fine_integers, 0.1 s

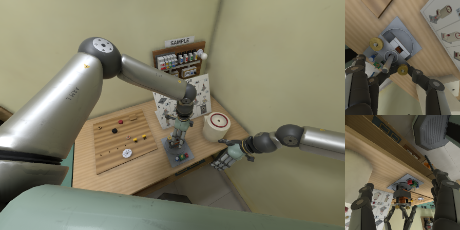R 400 -207 948, 11 46 -88, -97 25 1, 126, tips 0 -76 145, 23 74 147, 0 74 147, -23 74 146. L 495 -3 958, 0 1 -100, 96 -28 0, 18, tips 0 19 144, 23 -85 142, 0 -16 146, -23 -88 141. Base. Head 7 51. Camera 131 7 1571, 62 7 -78, 11 -99 0
39992,-20671,94763,-16647,21549,4264,12610,0,-7550,14472,2303,7393,14663,0,7374,14659,-2303,7414,14630,49513,-287,95807,-25142,-18789,-97,1790,0,1944,14435,2303,-8482,14249,0,-1616,14581,-2303,-8754,14093,0,0,0,1151,8898

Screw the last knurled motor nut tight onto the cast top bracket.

39988,-20718,94729,-16654,21555,4258,12610,0,-7587,14455,2303,7438,14668,0,7448,14634,-2303,7355,14618,49422,-424,95828,-23934,-20276,-94,1696,0,2044,14435,2303,-8471,14256,0,-1716,14581,-2303,-8743,14101,-1,-2,0,1149,8897
